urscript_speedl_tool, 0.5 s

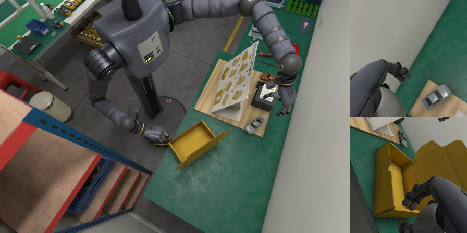R -128 889 264, 24 93 -28, 97 -22 10, 25, tips 15 27 124, 23 67 125, 6 67 125, -10 40 66, -21 40 59. L 418 721 370, -14 98 16, -57 -21 79, 83, tips 15 2 124, 24 -96 125, 6 -96 125, -10 -40 66, -21 -39 59. Base. Camera 1815, -5 91 41, 100 6 0

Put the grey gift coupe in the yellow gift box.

speedl(in_tool([0.000, 0.000, 0.000, 0.00, 0.00, 0.00]), a=5) # right
rq_move(188) # right
set_thumb([0.000, 0.000, 0.000]) # right
set_index([0.000, 0.000, 0.000]) # right
set_middle([0.000, 0.000, 0.000]) # right
set_ring([0.000, 0.000, 0.000]) # right
set_little([0.000, 0.000, 0.000]) # right
speedl(in_tool([-0.024, -0.025, -0.014, -0.09, 0.11, -0.14]), a=5) # left
rq_move(35) # left
set_thumb([0.000, 0.000, 0.000]) # left
set_index([0.000, 0.000, 0.000]) # left
set_middle([0.000, 0.000, 0.000]) # left
set_ring([0.000, 0.000, 0.000]) # left
set_little([0.000, 0.000, 0.000]) # left
set_base([0.000, 0.000, 0.000])
